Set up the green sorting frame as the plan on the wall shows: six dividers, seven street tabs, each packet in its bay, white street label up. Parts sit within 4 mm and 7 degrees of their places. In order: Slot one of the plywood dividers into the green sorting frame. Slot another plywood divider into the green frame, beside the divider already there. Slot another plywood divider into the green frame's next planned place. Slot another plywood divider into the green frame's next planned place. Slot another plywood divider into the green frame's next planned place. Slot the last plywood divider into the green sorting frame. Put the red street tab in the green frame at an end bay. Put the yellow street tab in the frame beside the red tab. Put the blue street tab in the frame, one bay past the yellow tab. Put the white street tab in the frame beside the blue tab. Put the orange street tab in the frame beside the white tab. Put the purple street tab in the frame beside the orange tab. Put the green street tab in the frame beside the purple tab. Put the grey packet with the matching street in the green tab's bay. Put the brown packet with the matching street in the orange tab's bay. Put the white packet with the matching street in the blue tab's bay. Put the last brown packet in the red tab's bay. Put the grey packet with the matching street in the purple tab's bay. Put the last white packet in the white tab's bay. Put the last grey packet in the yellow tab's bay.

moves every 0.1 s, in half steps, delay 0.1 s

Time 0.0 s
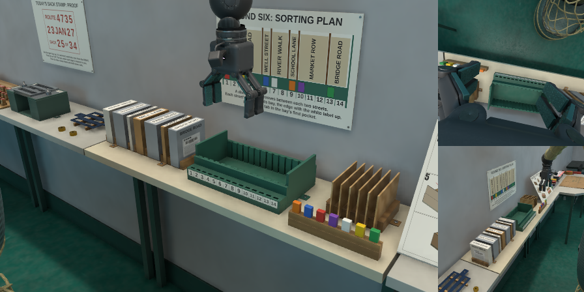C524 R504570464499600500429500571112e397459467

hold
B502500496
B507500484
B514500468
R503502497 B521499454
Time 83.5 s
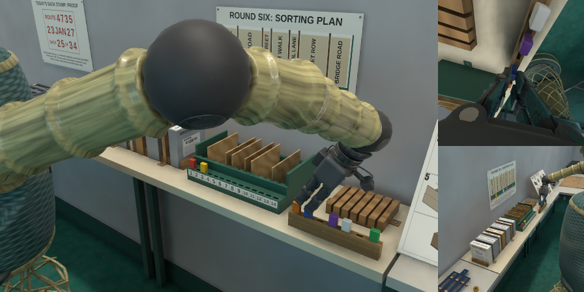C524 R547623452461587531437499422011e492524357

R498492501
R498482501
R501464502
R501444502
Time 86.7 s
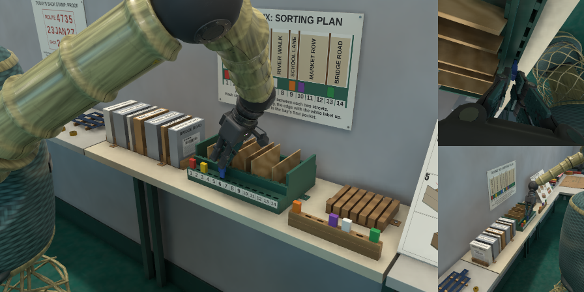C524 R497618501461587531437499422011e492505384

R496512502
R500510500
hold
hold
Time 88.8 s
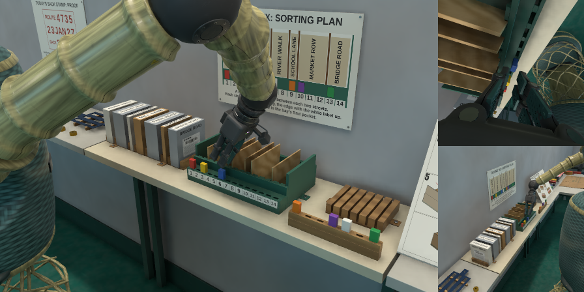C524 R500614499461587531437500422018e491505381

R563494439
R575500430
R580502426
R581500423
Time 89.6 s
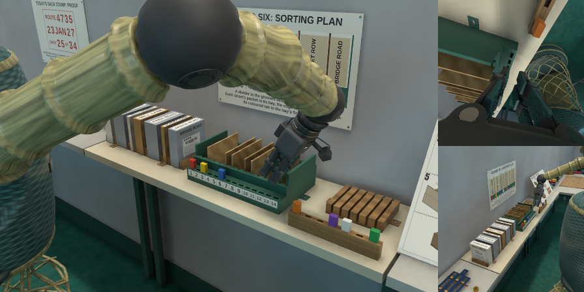C524 R533614468460586532437500422018e490515361

R580500426
R582500425e504528479
R582500425e506530482
R580502426
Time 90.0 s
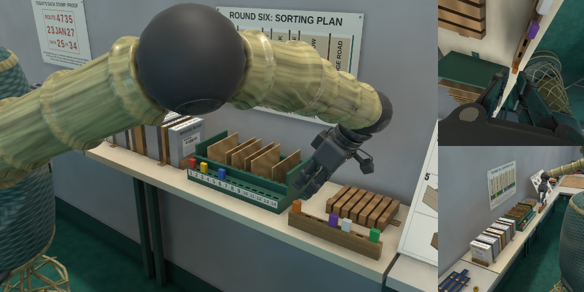C524 R551614451460586532437500422018e491522356

R572502433
R561504444
R539512464
R519516483
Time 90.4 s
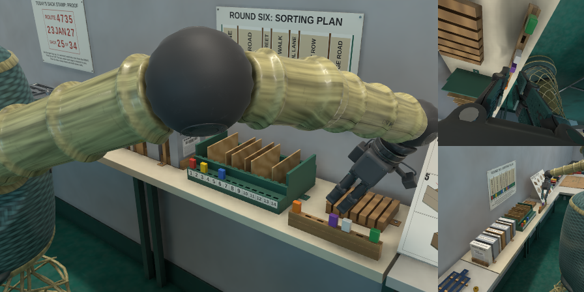C524 R564615438460586532437499422018e493526356

R507510497
hold
hold
R498500501
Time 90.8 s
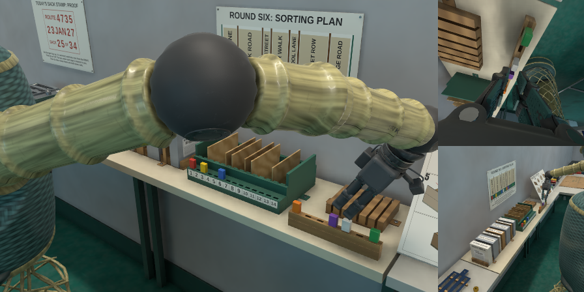C524 R565616438460586531437499422018e494527357

hold
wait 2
R498510501
R498522501
R500528500
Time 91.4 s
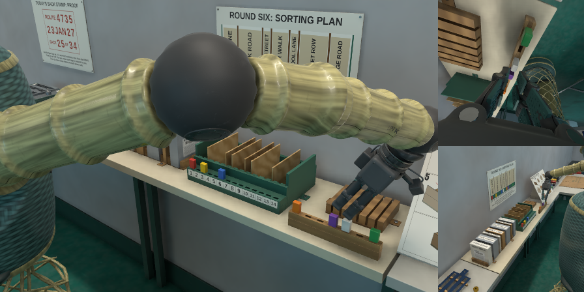C524 R565618438460586531437499422018e494528357

R500524500
R500514500
R498504501
hold
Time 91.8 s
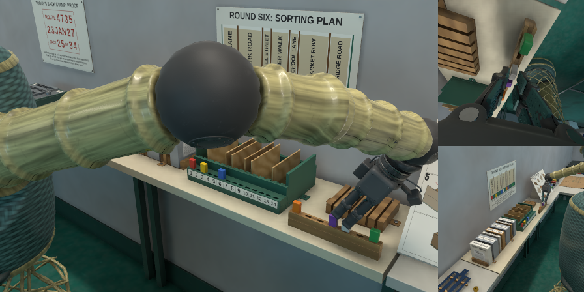C524 R565623438460586531437499422018e495530357

R498500501499502498482
hold
R500498500500500500500
hold
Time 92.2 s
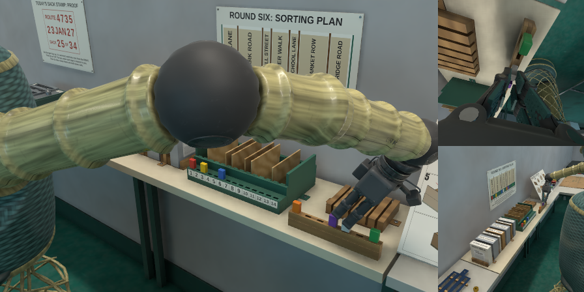C524 R565623438461587531436500423011e495529356

hold
R499488503
R499476503
R498456501
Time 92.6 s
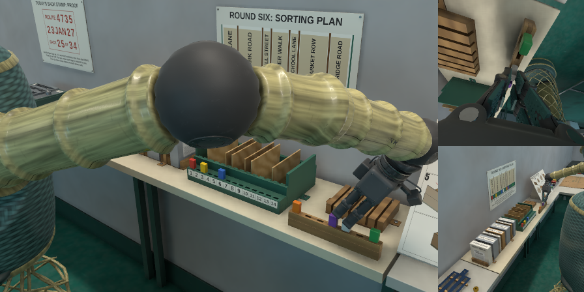C524 R565622438461587531437499423011e495529357

R497440503
R489442511
R475456523
R457476542
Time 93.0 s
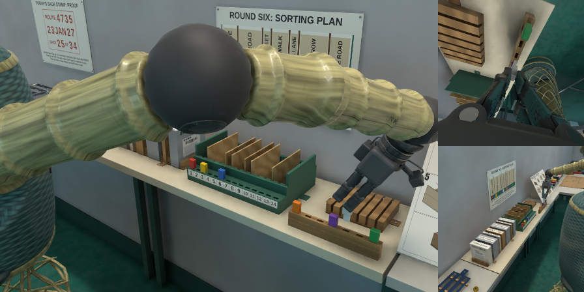C524 R564610439461587531437500423011e492523356

R439490558e491482499
R429496568e492482501
R423498571
R423498571
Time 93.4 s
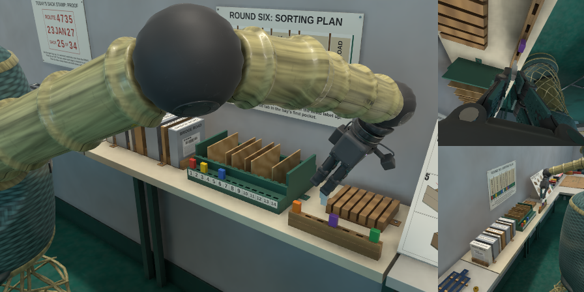C524 R550608452461587531437499422011e490518357

R424498573
R424500573
R424498573
R424498573
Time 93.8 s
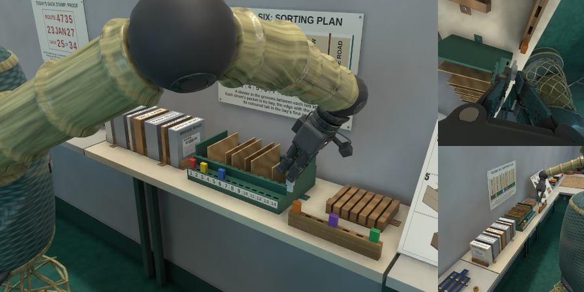C524 R534608468461587531437499423011e489512362

R424500573
R423500571
R425500570
R426502572e504486542
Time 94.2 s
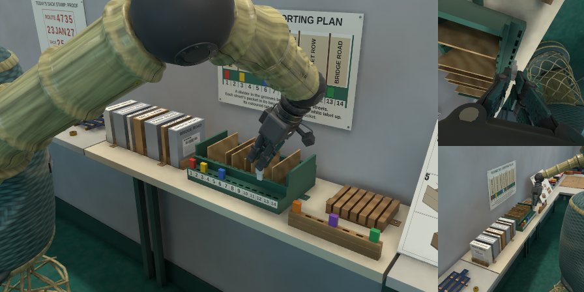C524 R517608483461587531437499423011e488506370

R429510568
R442526554
R460538538
R478536520
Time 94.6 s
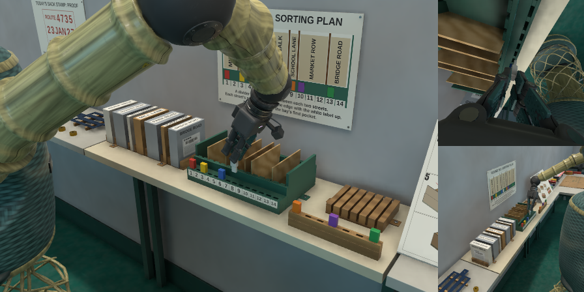C524 R504611495461587531437499423011e490505378

R492526508
R498514501
hold
hold
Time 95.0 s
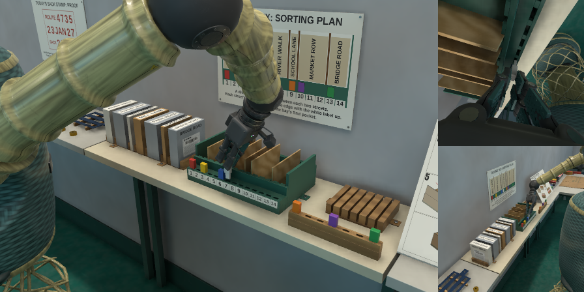C524 R501617498461587531437499423011e492507381

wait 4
R500502500
R502504499498498501500
R500508500
R497510503
